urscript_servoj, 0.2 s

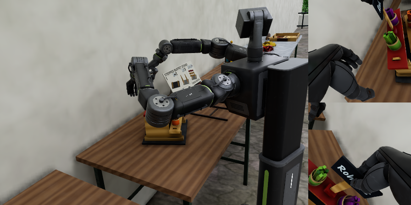R joints 109 -16 -94 49 102 -58 15, 540 243 328, -1 2 -100, 61 79 1, 0, tips 13 30 104, 17 43 106, 4 42 104, -11 41 103, -23 40 92. L joints 126 95 -102 119 89 -77 16, 423 401 309, 0 0 -100, -99 17 0, 54, tips 13 -6 105, 18 -73 106, 4 -72 105, -10 -73 102, -23 -75 92. Torso joints 736. Base. Camera -613 998 728, 78 -52 -36, -58 -81 -9
servoj([1.9020, -0.2731, -1.6343, 0.8561, 1.7735, -1.0155, 0.2602]) # right
rq_move(255) # right
set_thumb([0.013, 0.030, 0.104]) # right
set_index([0.017, 0.043, 0.106]) # right
set_middle([0.004, 0.042, 0.104]) # right
set_ring([-0.011, 0.041, 0.103]) # right
set_little([-0.023, 0.040, 0.092]) # right
servoj([2.2061, 1.6622, -1.7807, 2.0797, 1.5581, -1.3421, 0.2732]) # left
rq_move(84) # left
set_thumb([0.013, -0.006, 0.105]) # left
set_index([0.018, -0.073, 0.106]) # left
set_middle([0.004, -0.072, 0.105]) # left
set_ring([-0.010, -0.073, 0.102]) # left
set_little([-0.023, -0.075, 0.092]) # left
set_torso([0.736])
set_base([0.000, 0.000, 0.0000])

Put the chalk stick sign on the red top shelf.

servoj([1.9107, -0.2636, -1.6598, 0.8989, 1.7417, -0.9877, 0.3365]) # right
set_thumb([0.014, 0.040, 0.101]) # right
set_index([0.017, 0.041, 0.104]) # right
set_middle([0.004, 0.041, 0.104]) # right
set_ring([-0.011, 0.040, 0.102]) # right
rq_move(83) # left
set_thumb([0.012, -0.006, 0.105]) # left
set_middle([0.004, -0.073, 0.105]) # left
set_base([0.000, 0.000, 0.0001])
